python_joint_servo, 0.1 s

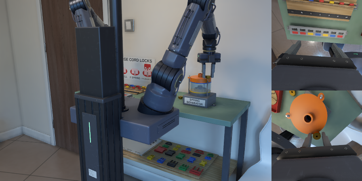R joints -4 16 -3 103 -21 63 -29, 426 -248 173, 0 1 -100, 65 -76 0, 35. L joints 11 0 -16 105 -19 66 -20, 332 415 197, 0 0 -100, 0 -100 0, 110. Torso joints 479. Base. Camera -914 -741 442, 78 57 -24, 58 -81 -2
right.servo_j([-0.075, 0.274, -0.052, 1.806, -0.373, 1.097, -0.511])
right.gripper.move(0.035)
left.servo_j([0.191, 0.008, -0.274, 1.841, -0.339, 1.154, -0.348])
left.gripper.move(0.110)
torso.move(0.479)
base.move(0.000, 0.000, 0.000)

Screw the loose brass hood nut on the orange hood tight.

right.servo_j([-0.017, 0.275, 0.018, 1.803, -0.392, 1.108, -0.974])
